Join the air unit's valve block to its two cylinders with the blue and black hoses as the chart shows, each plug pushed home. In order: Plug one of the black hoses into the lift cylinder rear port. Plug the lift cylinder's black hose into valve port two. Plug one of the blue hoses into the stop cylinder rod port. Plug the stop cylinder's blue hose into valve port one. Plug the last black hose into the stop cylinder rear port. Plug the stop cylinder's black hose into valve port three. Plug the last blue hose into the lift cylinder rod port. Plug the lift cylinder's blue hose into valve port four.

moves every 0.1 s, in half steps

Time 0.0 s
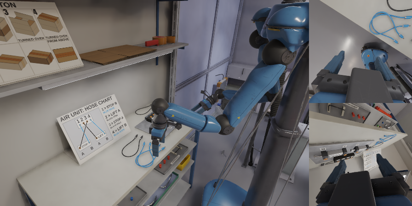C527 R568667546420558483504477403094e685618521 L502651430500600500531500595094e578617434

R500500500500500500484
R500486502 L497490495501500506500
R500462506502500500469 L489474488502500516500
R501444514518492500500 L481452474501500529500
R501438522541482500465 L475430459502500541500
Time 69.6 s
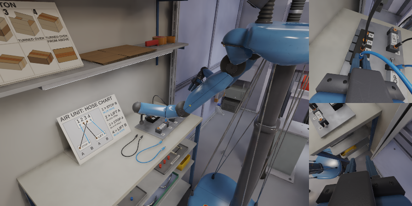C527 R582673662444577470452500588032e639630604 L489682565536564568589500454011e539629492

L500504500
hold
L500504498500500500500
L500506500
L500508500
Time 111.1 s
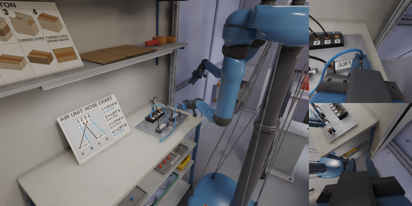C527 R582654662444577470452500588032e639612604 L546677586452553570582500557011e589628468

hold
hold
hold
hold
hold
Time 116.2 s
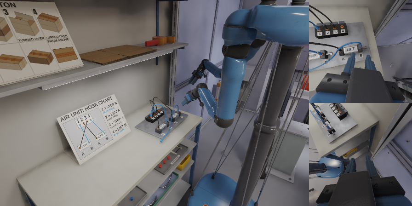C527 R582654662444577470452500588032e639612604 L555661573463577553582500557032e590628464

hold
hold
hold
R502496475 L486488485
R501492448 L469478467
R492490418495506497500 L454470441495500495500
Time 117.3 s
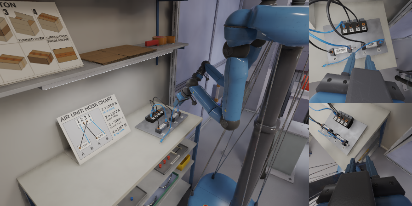C527 R575651629447580471485525596032e642624577 L535650545469585543582502557032e596627458

R467498418463554474500 L440480400484496504500
R467498418463556474500 L441482397483496506500
R467496418463556474500 L441482395483494506500
R467498418465554474500 L438482394485494508500
R465498418465554474500 L438480394484494510500
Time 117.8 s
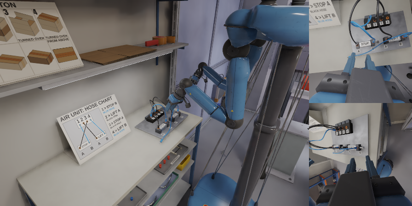C527 R566651606452582470542552575032e644627566 L519645517463588530580513558032e601627460

R465500418467556473500 L441482395484494510500
R465500418468556471500 L441482395486496510500
R465500418469554468500 L441482395486496510500
R463500417471556466500 L442482393486494512500
R462500415475556465500 L441484395490496511500
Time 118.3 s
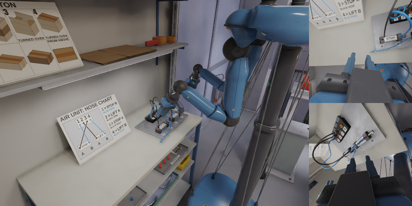C527 R556651583460586469585548524032e643627561 L503640488454587518576528559032e598628467

R461502411479556464500 L441484395492496510500
R460504407481554464500 L441484395495496512500
R457504403484554463500 L439486396497498513500
R454504400488554462500 L439490398499498513500
R449504397493550465500 L445498404500498510500
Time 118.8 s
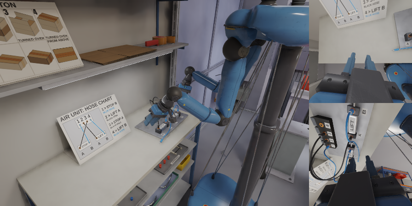C527 R544652557477593472594514471032e631625558 L487636460445582515572537559032e586628468

R449506393499540469500 L450504416
R447506394500524482500 L464508439
R443508395 L478508462
R441512397 L489504482
R440514400
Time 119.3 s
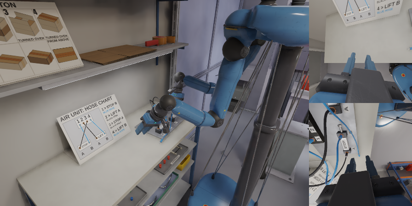C527 R528655528486596475588500452032e614618550 L478638446443581515571538560032e577627463

R440516410
R446518423
R458516447
R469512468
R484506487
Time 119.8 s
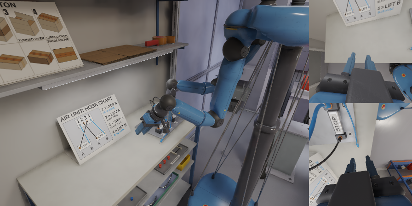C527 R515659509486596475588500452032e601610542 L478638446443581515570538560032e577627464

R498502499
hold
hold
hold
hold
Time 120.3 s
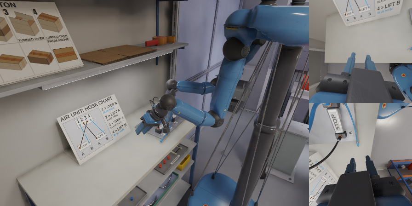C527 R515660509486596475588500452032e601610542 L478638446443581515570539560032e577627464

R500504500 L500504500
R500514500e500514500 L500516500e502516501
R500530500e500532500 L502530500e500532500
R500542500e500542500 L502542501e502542501
R500550500e500542500 L500550500e505542503
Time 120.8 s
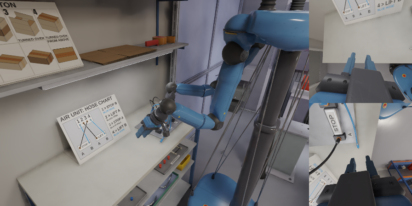C527 R515666509486596475588501452032e601616542 L478644446443581515570539560032e578633464

R500550500e500540500 L498550500e505542503
R500542500e500540500 L500540500e502540501
R500534500e500540500 L500534500e500540500
R500536500e500540500 L500538500e500540500
R500540500e500540500 L500538500e502540500
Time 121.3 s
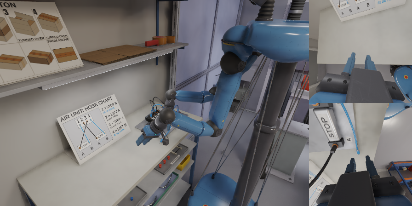C527 R515678509486596475588500452032e601627542 L478657446443581515570539560032e578644464

R500538500e500540500 L502538500e502540500
R500530500e500540500 L500530500e498540499
R500516500e500532500 L500516500e495530497
hold
hold
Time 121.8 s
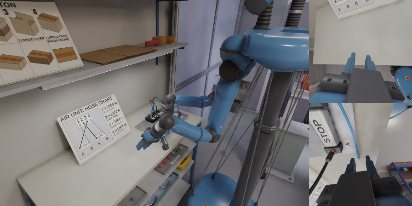C527 R515685509486596475588501452032e601635542 L478663446443581515570539560032e577653464

R502500500
hold
R500502500500500500493
R492514492498502500500 L500502500
R479536481495502503500
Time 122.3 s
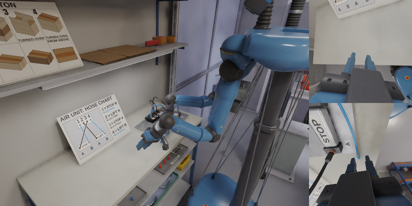C527 R514686508485595474588500452025e601635541 L478663446443581515570539560032e577652464

R471546476493504504500
R474544480495504503500
R482536486497502503500
R494528493
R500518498
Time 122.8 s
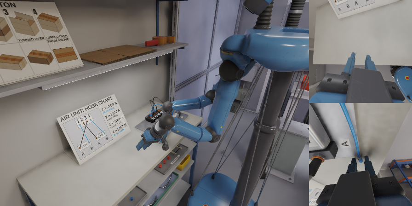C527 R509697504483594470587500450025e596631540 L478663446443581515570538560032e577653464

hold
hold
R500500502500500500475
hold
hold
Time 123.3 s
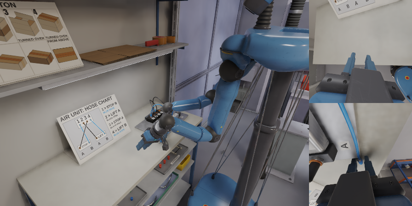C527 R509698504483594470587500450024e596630540 L478663446443581515570538560032e577653464

hold
hold
hold
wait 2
R515482494
R533462492500498502500
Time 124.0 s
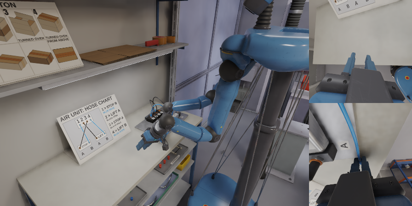C527 R510696503483594470587500450011e598632540 L478663446443581515570538560032e577653464

R545442497500488508500
R550426504500478515500
R550414520501468520500
R546408544505456528500
R541410566510448532500
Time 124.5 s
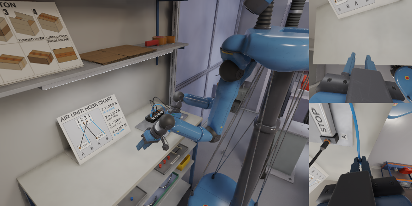C527 R523676508474591467595517472011e613643544 L478663446443581515570538560032e577652464

R535420584515444533500
R530432596518442532500
R529442606525442533500
R526454613529442532500
R521464616530444530500
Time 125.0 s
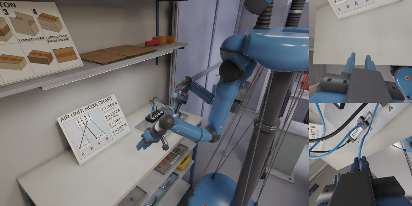C527 R531658534463587467584546529011e622647554 L478663446443581515570538560032e577653464

R518472619532442529500
R516480620533442527500
R511488617533442527500
R506494616533442527500
R501502611532442527500
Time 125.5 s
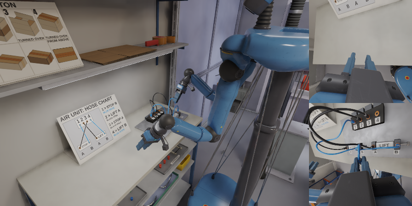C527 R535653566457586472541546579011e624647563 L478663446443581515570538560032e577653464

R493508605530442528500
R484514593526442529500
R475520582522440532500
R464526569520442538500
R456532554515444542500
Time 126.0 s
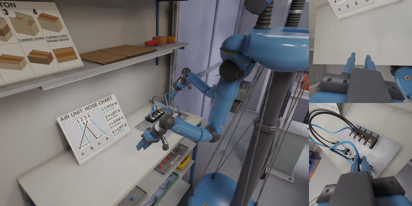C527 R530658591450579464478529593011e622645574 L478663446443581515570538560032e577653464

R442538533512448547500
R429546514507452552500
R426554494504460549500
R428556477502470543500
R443550471501482529500
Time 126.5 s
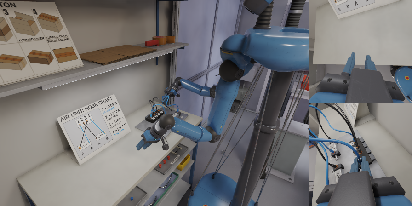C527 R512671594439557445435503576011e614639581 L478663446443581515570539560032e577653464

R465536476501492512500
R483520484
R496508491
hold
hold
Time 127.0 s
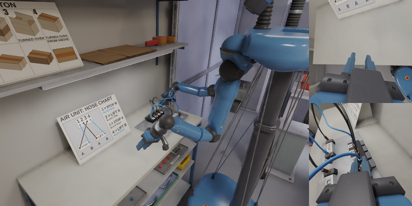C527 R507676590438554443432499573011e611637581 L478663446443581515570538560032e577653464

hold
hold
hold
hold
hold
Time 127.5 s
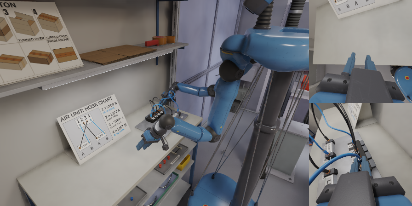C527 R507676590438554443432500573011e611637581 L478663446443581515570538560032e577653464

hold
R500502500
R498508500
R498510500
R500510500
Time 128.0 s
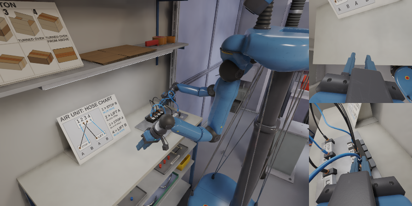C527 R507678590438554443432500573011e610637581 L478663446443581515570538560032e577653464

R500510500
R500510500
R500510500
R500510500
R500510500
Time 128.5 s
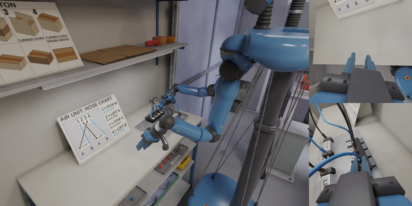C527 R507681590438554443432500573011e610636582 L478663446443581515570539560032e577652464

R500512500
R500514500
R500516500
R500518500
R500520500
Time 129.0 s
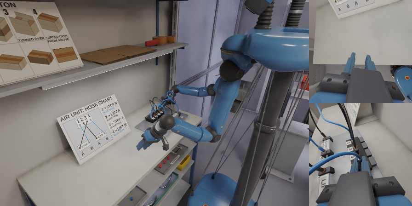C527 R507682590437553442432499573011e609636582 L478663446443581515570539560032e577652464

R500524498
R500528498
hold
R500516500
R500512500
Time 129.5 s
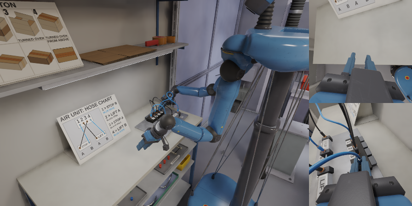C527 R507684590437553442432499573011e609636583 L478663446443581515570539560032e577652464

R500506500
R500502500
R500500500
R500498500
hold
hold
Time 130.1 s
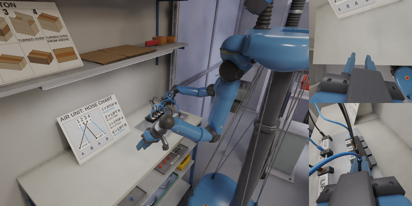C527 R507684590438554443432500573011e609636582 L478663446443581515570538560032e577653464

hold
R500500500
R500502500500500500515
R500502500500500500513
hold
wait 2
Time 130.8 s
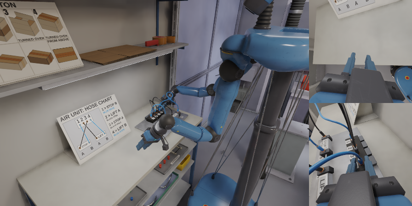C527 R507684590438554443432500573026e609636582 L478663446443581515570538560032e577653464

hold
hold
R508498508
R519496518500500500508
R534492531
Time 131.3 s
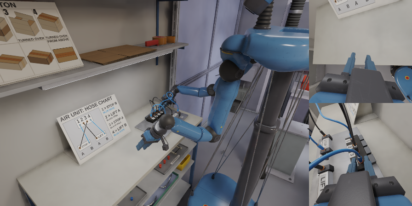C527 R508684592438554443432500573024e611637583 L478663446443581515570538560032e577653464

R548490544
R562492557
R572492566500500500533
R577492569
R577492569
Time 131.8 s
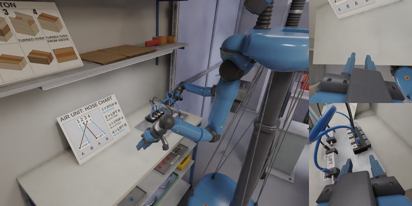C527 R526681608438554443432499574060e620640586 L478663446443581515570538560032e577653464

R576490572501500498500
R576488572503500495500
R575480568505500495500
R569474563505500495500
R551472547503498495500
